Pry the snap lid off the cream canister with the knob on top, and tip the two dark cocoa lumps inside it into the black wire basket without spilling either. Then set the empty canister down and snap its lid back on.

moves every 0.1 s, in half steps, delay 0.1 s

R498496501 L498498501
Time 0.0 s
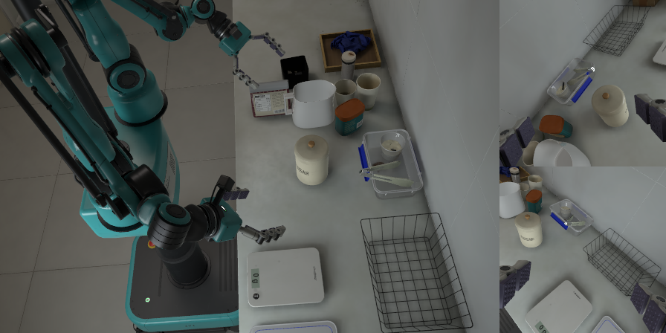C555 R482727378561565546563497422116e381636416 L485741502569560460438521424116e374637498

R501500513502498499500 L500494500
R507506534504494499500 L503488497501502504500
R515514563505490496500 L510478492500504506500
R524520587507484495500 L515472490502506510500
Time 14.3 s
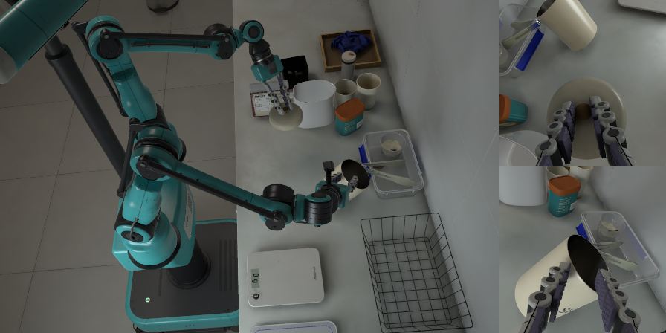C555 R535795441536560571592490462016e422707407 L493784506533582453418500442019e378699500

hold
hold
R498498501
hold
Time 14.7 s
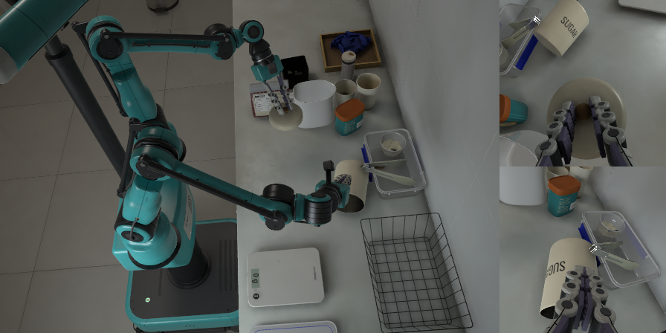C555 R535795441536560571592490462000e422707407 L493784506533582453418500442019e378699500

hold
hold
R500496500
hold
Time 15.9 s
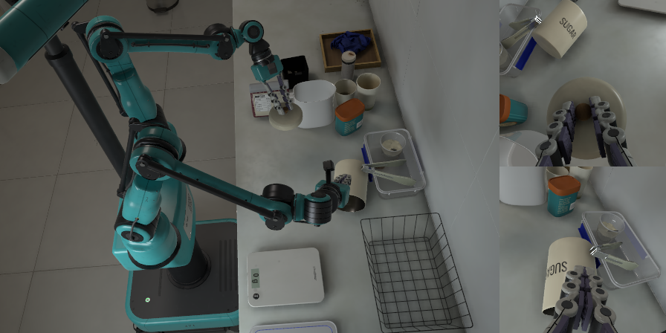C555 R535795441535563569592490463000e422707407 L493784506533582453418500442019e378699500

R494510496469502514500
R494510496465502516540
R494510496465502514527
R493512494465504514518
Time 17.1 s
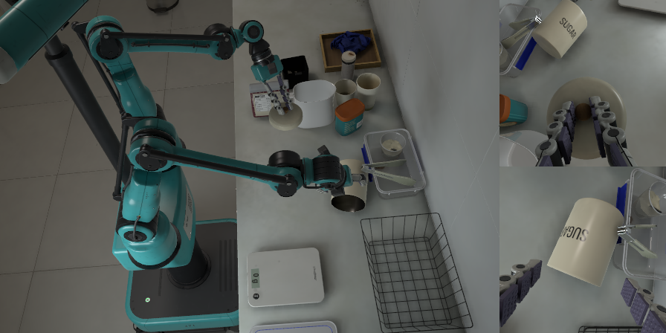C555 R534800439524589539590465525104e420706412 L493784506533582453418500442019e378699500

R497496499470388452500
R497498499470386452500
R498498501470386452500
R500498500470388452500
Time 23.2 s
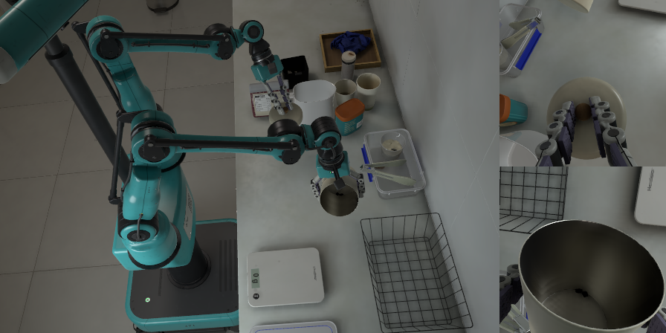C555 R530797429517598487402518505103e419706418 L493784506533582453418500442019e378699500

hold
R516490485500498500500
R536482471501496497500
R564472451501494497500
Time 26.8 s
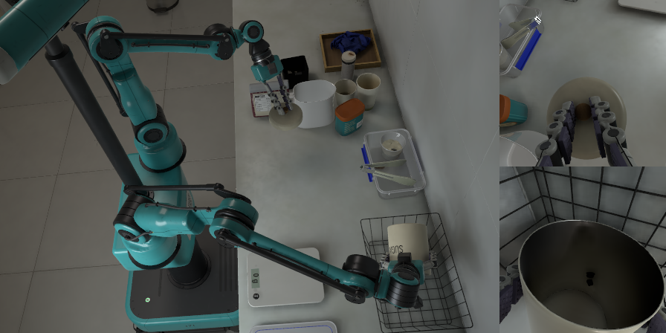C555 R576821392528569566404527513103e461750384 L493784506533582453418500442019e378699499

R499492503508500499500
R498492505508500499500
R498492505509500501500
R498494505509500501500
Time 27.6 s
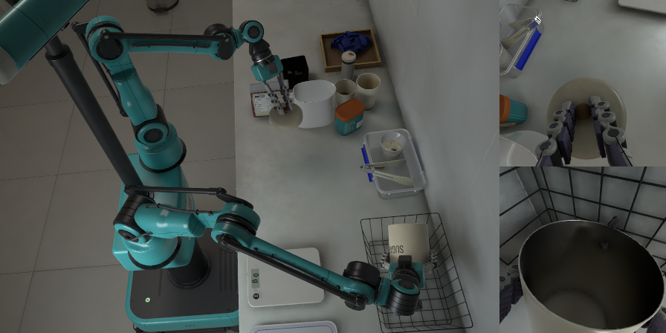C555 R576820393529563572405526515103e461753383 L493784506533582453418500442019e378699499

hold
hold
hold
hold
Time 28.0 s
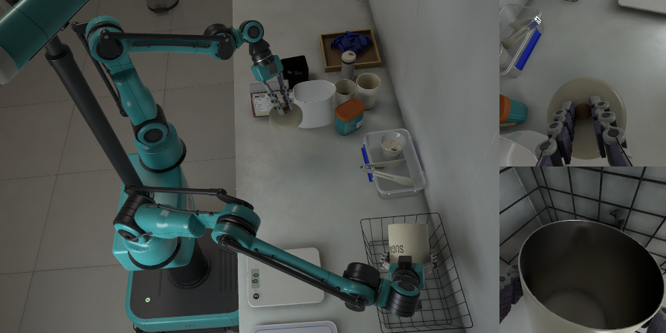C555 R576820393528562573404525516103e462753383 L493784506533582453418500442019e378699499

R497494503
hold
hold
hold
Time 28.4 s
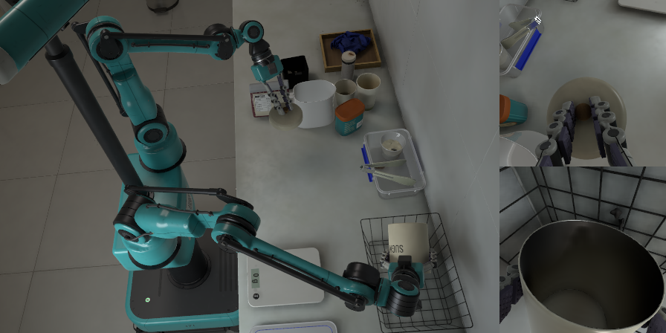C555 R576820393528562573404525516103e461753383 L493784506533582453418500442019e378699499

hold
R498484501494500500500
R498472501485500500500
R498452501470502501500
R496438501465504503500
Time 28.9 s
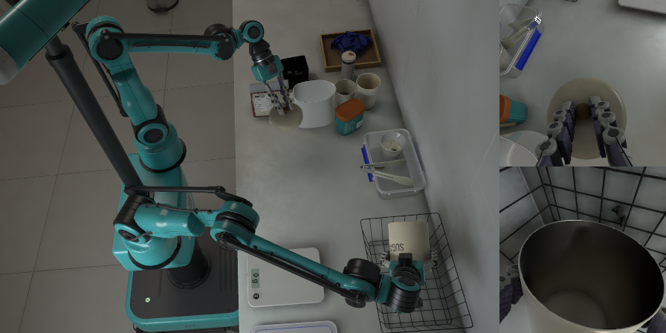C555 R576816393528570566404526513103e460749385 L493784506533582453418500442019e378699499

R489426504473512513500
R484422509488524520500
R478424511505532524500
R477430513512536525500
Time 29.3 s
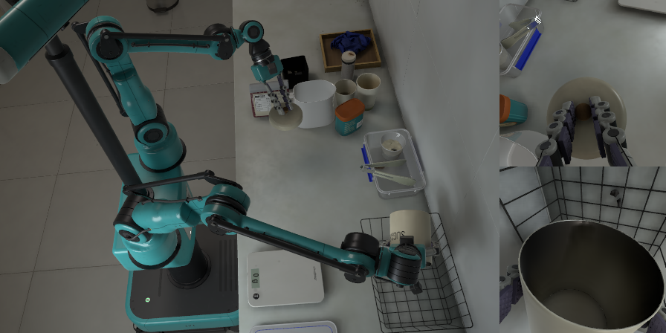C555 R574804394528577557405516525103e455738389 L493784506533582453418500442019e378699499

R477434513517536526500
R476438516517536526500
R475442519519536525500
R472448522519536527500
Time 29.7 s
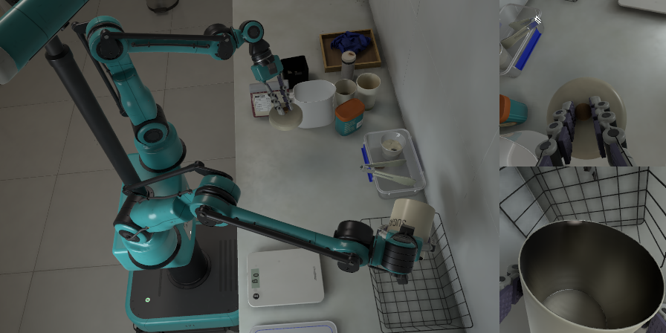C555 R570794397529576558411498546103e451731391 L493784506533582453418500442019e378699499

R467456526519534527500
R464466529520532529500
R461474533522532528500
R460478535522532528500
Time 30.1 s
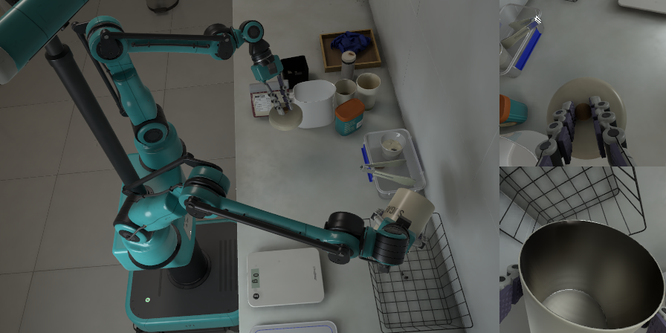C555 R565789401528574561423480560103e446725393 L493784506533582453418500442019e378699500

R458482536522532528500
R459482538521532530500
R459482538523530530500
R459482538522530528500
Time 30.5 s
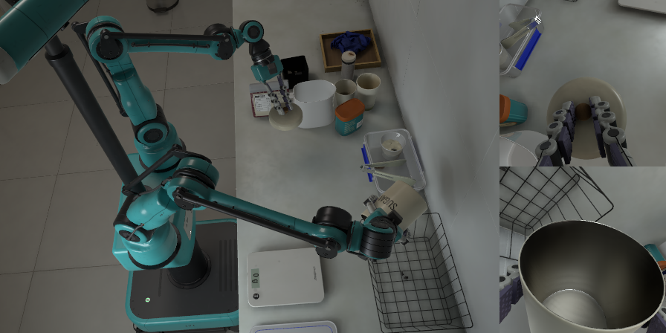C555 R558787407528571564441459570103e440720396 L493784506533582453418500442019e378699500

R458484536522530528500
R458482536522532528500
R458484536521532530500
R458484536520532529500
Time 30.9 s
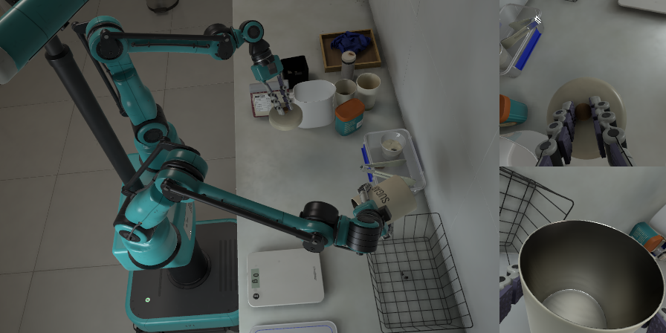C555 R552785414528568568464442573103e434715398 L493784506533582453418500442019e378699500

R459484538520530529500
R460486540522530528500
R461488542523530530500
R463492541523530530500
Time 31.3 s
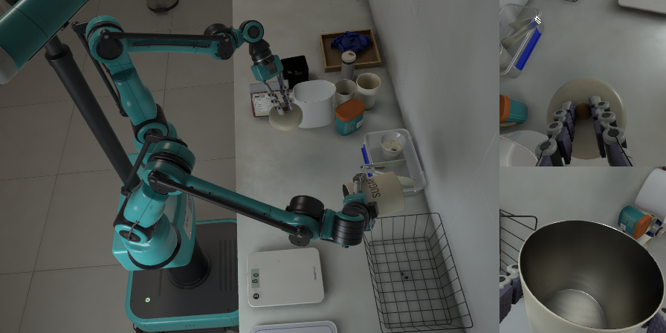C555 R545783420530564571489429569103e428710401 L493784506533582453418500442019e378699500

R463494543522528532500
R464496545522528532500
R465500548522528532500
R464504551522526532500
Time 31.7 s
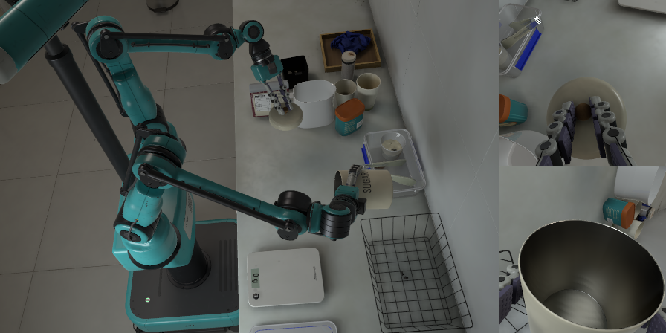C555 R538783429530560574519420557103e423708403 L493784506533582453418500442019e378699500

R465506553522526532500
R467508552522526532500
R470510553520526533500
R468512554520524535500
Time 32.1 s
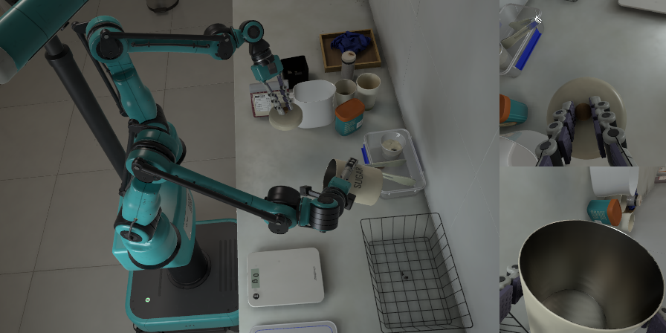C555 R533785438530557576543421542103e420706405 L493784506533582453418500442019e378699500

R468512554522524534500
R468512554522524534500
R470512553522524532500
R468512556522524534500
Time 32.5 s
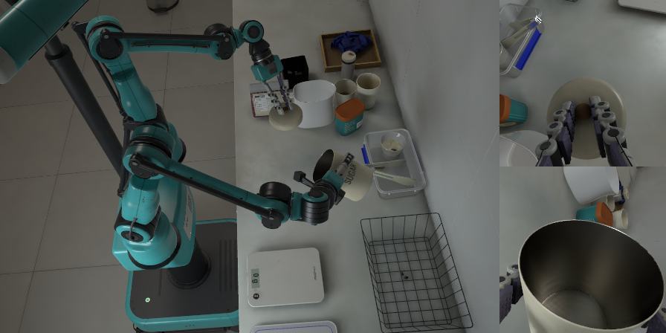C555 R528788448530553579565428524103e418705407 L493784506533582453418500442019e378699500

R470512553520526535500
R468512554520526535500
R468512554520526533500
R468514554522524532500
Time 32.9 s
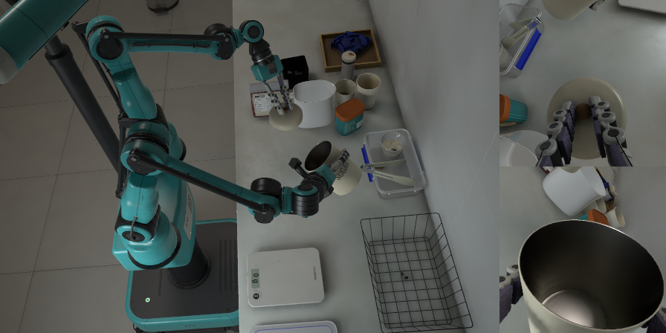C555 R523791456532551580579440507103e416704410 L493784506533582453418500442019e378699500

R471518552522524534500
R474522553522524534500
R476530553520524535500
R476536553520522535500
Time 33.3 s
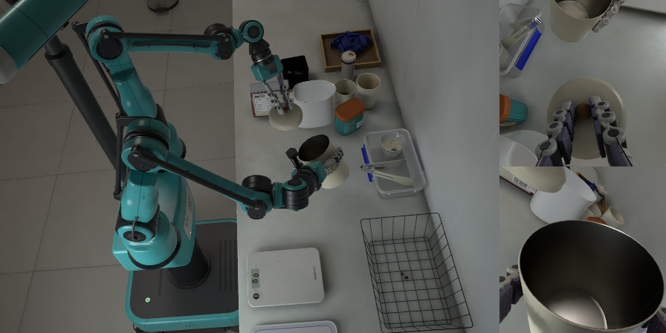C555 R519795465534547582590458487103e417704412 L493784506533582453418500442019e378699500

R478544552521522537500
R481552551521522537500
R484556552521522537500
R485558549519520538500
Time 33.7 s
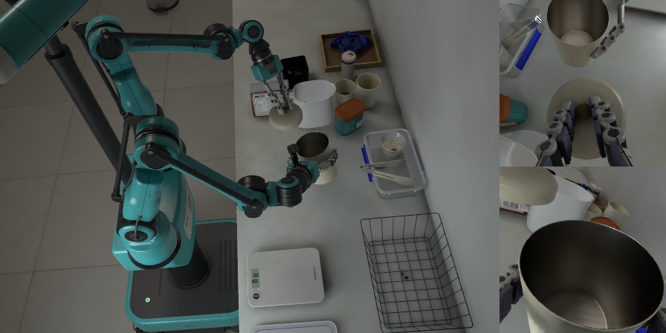C555 R516805474535543583594481471103e424708415 L493784506533582453418500442019e378699500

R487556542517516532500
R487552533512512525500
R492544518509508516500
R495534509503504507500
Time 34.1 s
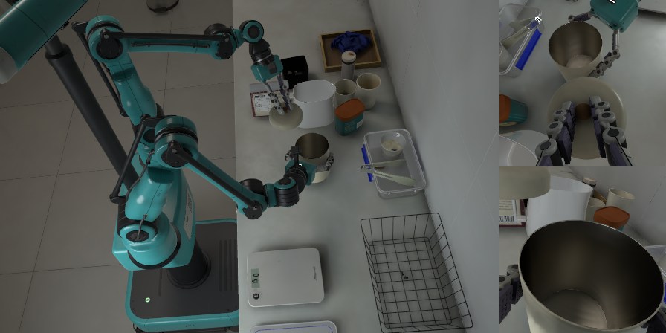C555 R514814481535542584592500462103e433713419 L493784506533582453418500442019e378699500

R496520501
hold
hold
hold
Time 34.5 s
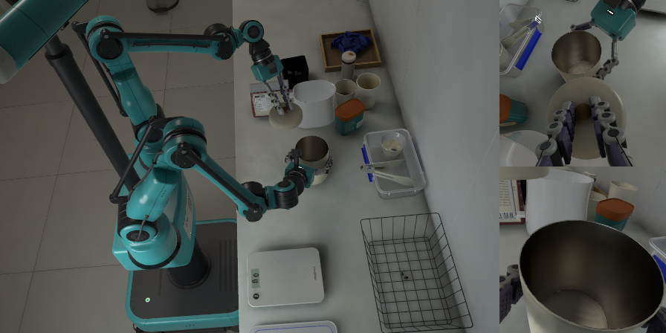C555 R514817481535542584592501461103e435715419 L493784506533582453418500442019e378699500

hold
hold
R499496498
R500496496
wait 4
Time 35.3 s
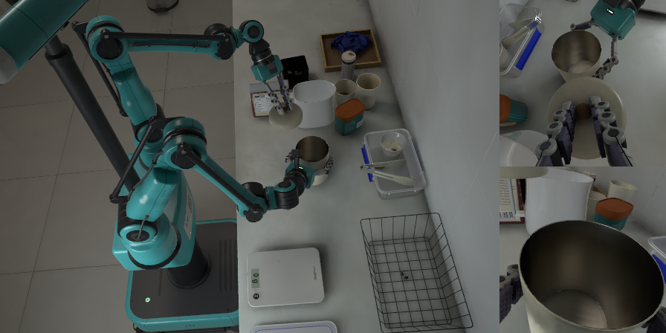C555 R514817481535542584592501461103e436715419 L493784506533582453418500442019e378699500

L510498481
L524500462
L542502434
L556504415
L566504400
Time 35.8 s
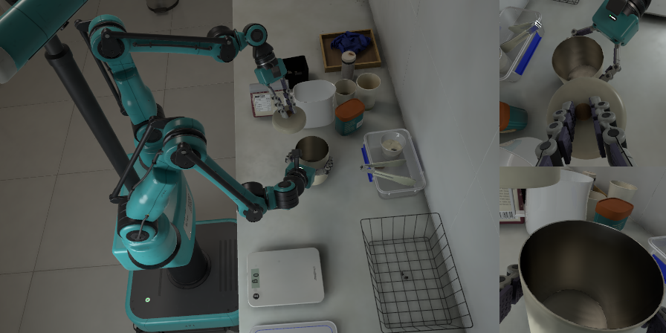C555 R514817481535542584592501461103e435715419 L499785497533582453418500442019e381699501

L567506398
L560512407
L548522425
L529530454
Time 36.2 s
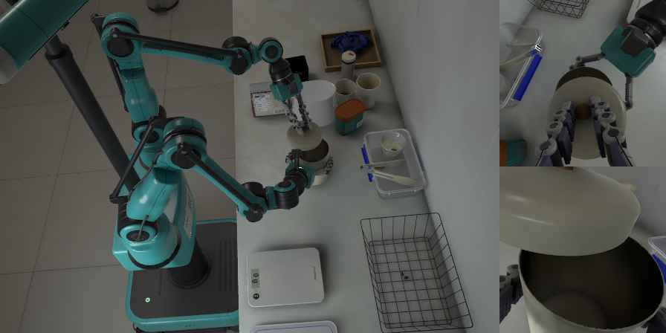C555 R514817481535542584592501461103e435715419 L509787483532582453418500442019e390699502

L514534477
L503530492
L499528498
R498496501 L497524499
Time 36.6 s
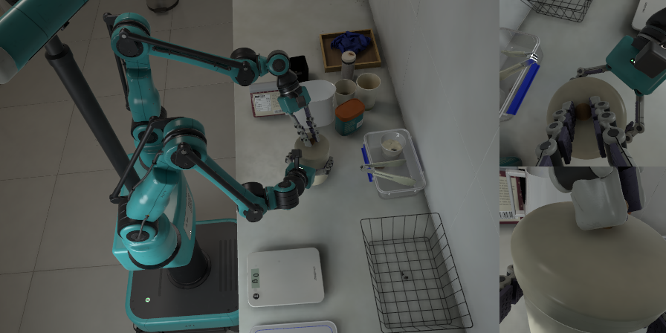C555 R514817481535542584592501461103e435715419 L512793478533582453418500442019e395700502

L497520499
L498512501
hold
hold
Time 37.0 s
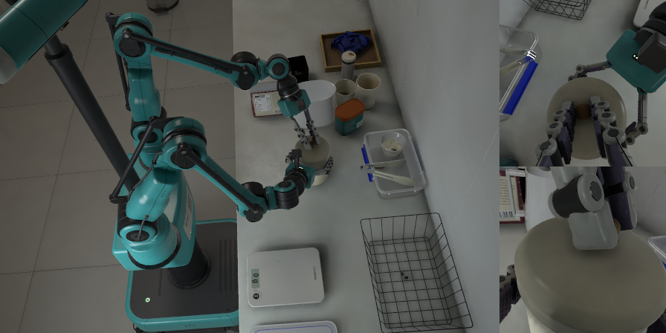C555 R514818481535542584592501461103e436715419 L512795478534581452418500442019e396700502

L497510499503502501500
hold
hold
R498494501500500500500
hold
hold
L497506499
R498496501500500500513 L497502499503500501521
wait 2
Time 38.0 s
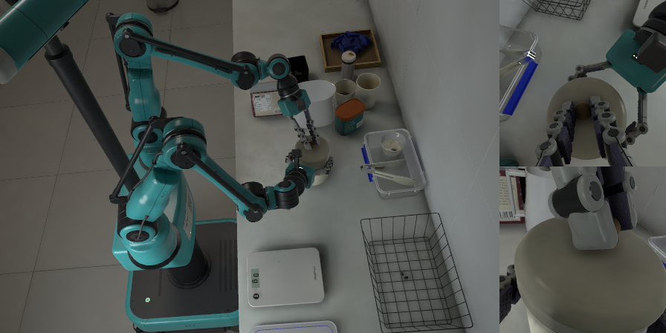C555 R514817481535542584592501461105e435715419 L512795478533582453418500443022e396700502

hold
hold
hold
L500500500500500500497
L500500500500500500496
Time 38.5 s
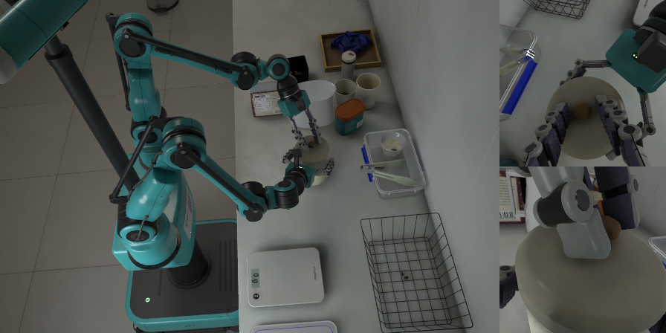C555 R514817481535542584592501461116e435715419 L512795478533582453418500443039e396700502

L500500500500500500509
hold
hold
hold
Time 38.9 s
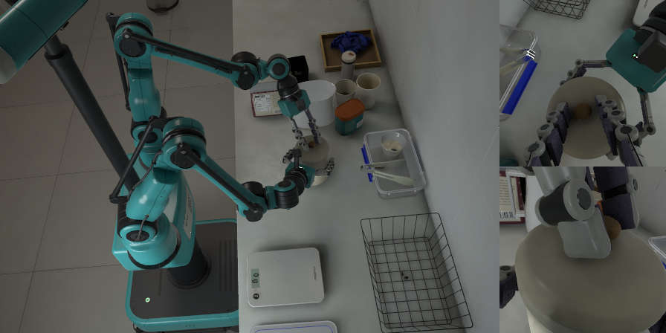C555 R514817481535542584592501461116e435715419 L512795478533582453418500443039e396700502

R497496497 L498496501500500500524
R492488486 L495478504
R486480469 L490454513500500500539
R475468450 L477426529
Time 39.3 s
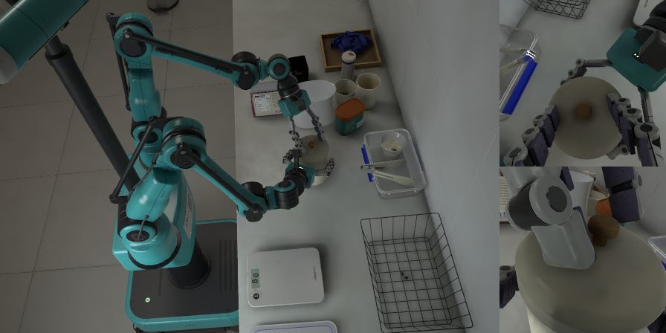C555 R514817480535542584592501461116e434713418 L512794479533582453418500443067e394700502

R470460435 L466410544500500500534
R466456425 L460404555
R465454424 L457408558500500500516
R465456424 L464424549
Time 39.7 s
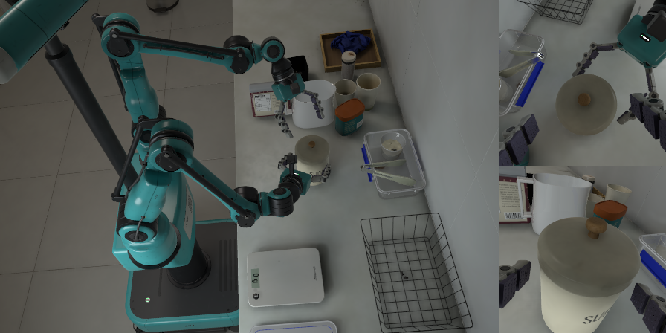C555 R509810469535542584592501461116e425708412 L507779486533582453418500443111e383699501

R467458429 L472444537
R474466441 L485468521
R481474458
R490484476
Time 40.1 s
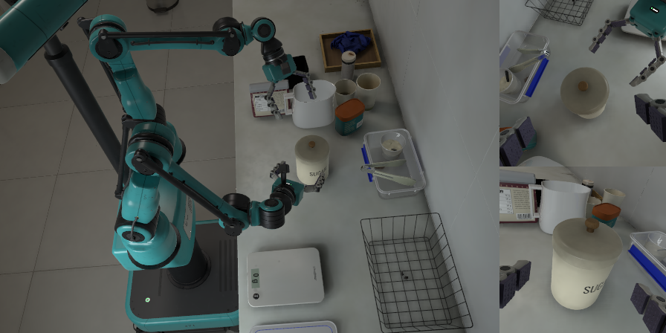C555 R504804456535542584592501461116e417705409 L502770492533582453418500443116e379699500

hold
hold
hold
hold
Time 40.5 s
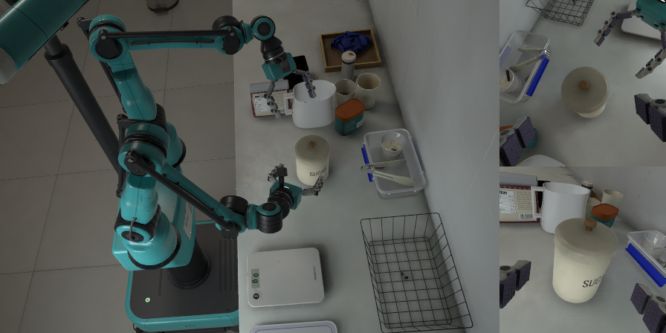C555 R503803455535542584592501461116e416704408 L503770492533582453418500443116e379699500

hold
R496498501
hold
hold
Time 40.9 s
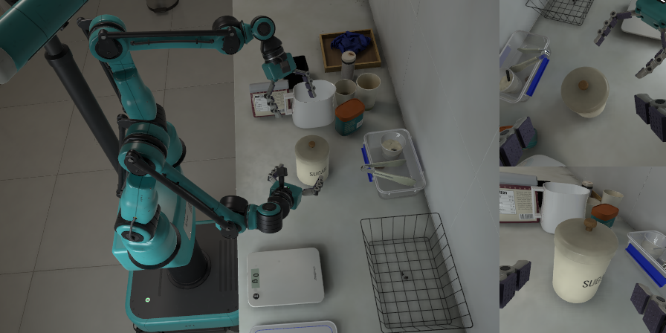C555 R503803455535542584592501461116e416704408 L503770492533582453418500443116e379699500

hold
hold
hold
hold
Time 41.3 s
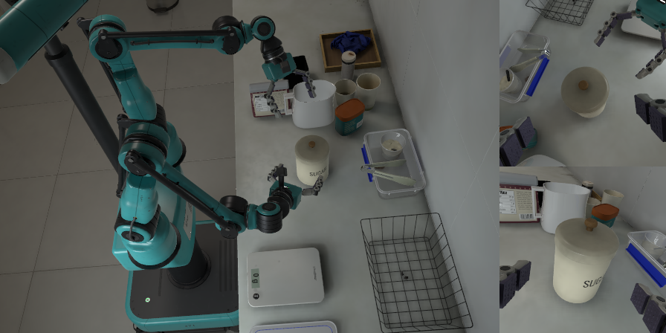C555 R503803455535542584592501461116e416704408 L503770492533582453418500443116e379699500

done
